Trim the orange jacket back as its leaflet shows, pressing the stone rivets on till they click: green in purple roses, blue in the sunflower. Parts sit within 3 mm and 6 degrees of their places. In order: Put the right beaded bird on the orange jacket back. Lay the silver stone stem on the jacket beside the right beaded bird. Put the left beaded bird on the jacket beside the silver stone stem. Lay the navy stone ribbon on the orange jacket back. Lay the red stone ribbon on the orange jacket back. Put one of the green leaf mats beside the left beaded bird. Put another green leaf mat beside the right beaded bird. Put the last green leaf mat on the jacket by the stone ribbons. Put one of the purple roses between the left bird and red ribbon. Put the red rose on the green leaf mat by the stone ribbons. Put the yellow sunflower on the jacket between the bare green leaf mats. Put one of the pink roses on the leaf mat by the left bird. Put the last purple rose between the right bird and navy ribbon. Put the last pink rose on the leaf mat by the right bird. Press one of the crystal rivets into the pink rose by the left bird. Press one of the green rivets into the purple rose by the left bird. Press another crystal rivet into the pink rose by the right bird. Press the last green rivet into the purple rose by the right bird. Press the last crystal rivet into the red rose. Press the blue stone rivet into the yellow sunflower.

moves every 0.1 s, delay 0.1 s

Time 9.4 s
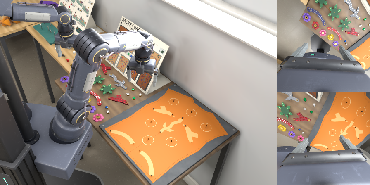C543 R505717502500600500596500472110e462628444 L415709540500600500596500471110e349628507

R484499525500495500500 L467499505
R480499531500494499460 L460499507
R479499533501494499460 L457500508
R478499534501493500469 L455500508
R479499534500493500500 L457499507
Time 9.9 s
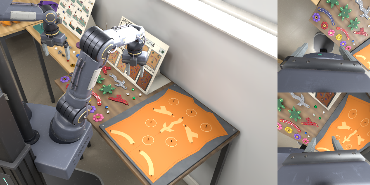C543 R495717519500600500599500483040e467630452 L394709545500600500596500471110e332626503

R479499534500493500500 L456499507
R479500534500493500500 L456500508
R479500534501493500500 L456500508
R479500534501493500500 L457499507
R479501534500493500500 L456499507
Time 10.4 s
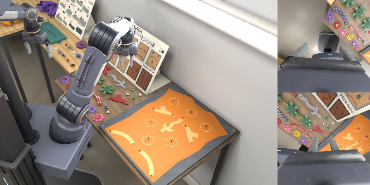C543 R483717539500600500600500497038e471633466 L370709549500600500596500471110e317627496

R479504534500493500500 L457499507
R480509534501493500500 L457500507
R479514535501493500500 L456500508
R479520534500493500500 L457499508
R480524533500494500500 L460499507
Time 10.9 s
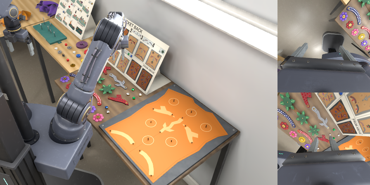C543 R473722556500600500600500509038e472638480 L348709553500600500596500471110e310628490

R480528534501494500500 L466499505
R479532535501493500500 L474499504
R480535533501493500500 L485500502
R481536533501493500500 L494500500
R480537534501493500500
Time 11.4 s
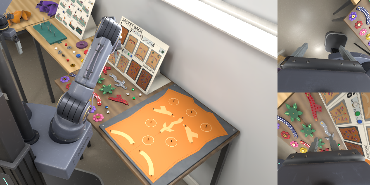C543 R462740576500600500598500521038e470649502 L334709556500600500596500471110e307629486

R480535534501493500500
R480533535501493500500
R481529534501493500500
R480525533501493500500
R481520532501494500500
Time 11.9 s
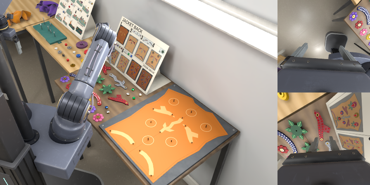C543 R450760597500600500594500535038e460672524 L334709556500600500596500471110e307629485

R485514525501495500500
R489510518500496500500
R495504509
R498502504501499500500
hold
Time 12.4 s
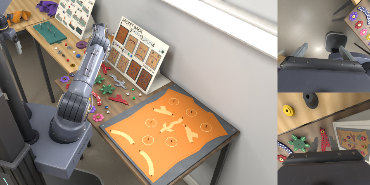C543 R444765606500600499591500541038e454684531 L334709556500600500596500471110e307629485

L500499499
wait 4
R501499498 L501499498
R501498498
hold
L500499498
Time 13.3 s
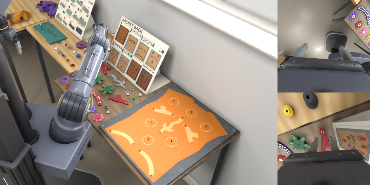C543 R445765606500600500591500541038e454683531 L334709556500600500596500471110e307629485

hold
hold
R501504498
R501508498
R501511499
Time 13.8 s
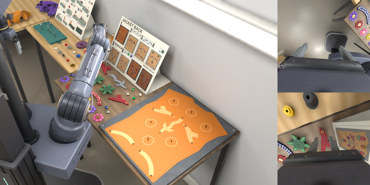C543 R445765606500600500591500541038e454683531 L334709555500600500596500471110e306629485

R501511499
R501509499
R501505499
hold
hold
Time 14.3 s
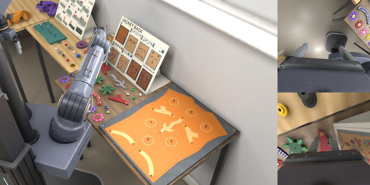C543 R445771606500600500591500541038e454686532 L334709556500600500596500471110e306629485

R500499499500500500462
hold
hold
hold
hold
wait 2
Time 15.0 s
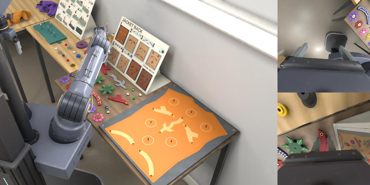C543 R445771606500600500591500541024e454686532 L334709555500600500596500471110e306629485

hold
R500493499
R501486498
R503478495
R507474490500501500500
R517474480
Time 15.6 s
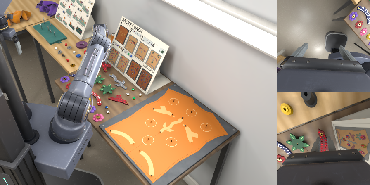C543 R446762604500600500591500541024e456680529 L334709556500600500596500471110e306629485

R527478469500501500500
R533486461499502500500
R535494458499502500500
R536498458500502501500
R537499457500502501500
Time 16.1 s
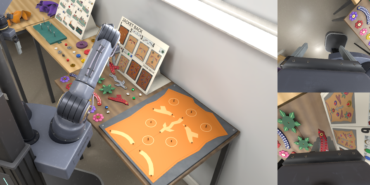C543 R464756584500600501593500538024e470662514 L334709555500600500596500471110e307629485

R536499458499502500500
R536499458
R536499458500502500500
R537499457500502500500
R536499457500502500500 L500499499
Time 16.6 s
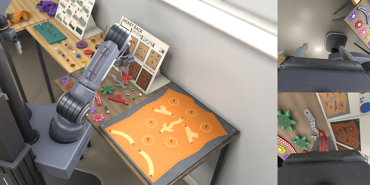C543 R482756563500600500594500535024e479654500 L334709555500600500596500471110e307629485

R535499458499502500500
R536499458499502500500
R536500458500502500500
R536500458500502500500
R536499458
